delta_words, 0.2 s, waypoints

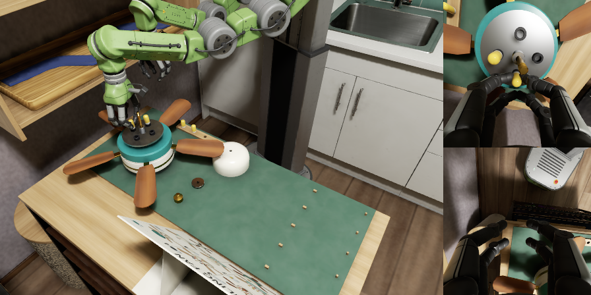R -266 648 1086, 0 100 0, 89 0 -45, 31, tips 18 -24 146, 18 23 146, -18 23 146, -18 -23 146. L -308 627 772, -2 100 -5, -28 -5 -96, 6, tips 19 10 144, 18 -13 143, -18 -4 145, -18 5 145. Base. Camera 786, -2 69 72, 100 3 0

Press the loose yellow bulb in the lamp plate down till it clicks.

R left 1 down 1 near 1 tipaway 0 open 1t500500500i500500500m500500500r500500500 L right 1 down 9 away 1 tipaway 1 close 6t500463473i500550459m500548450r500452452 B500500500
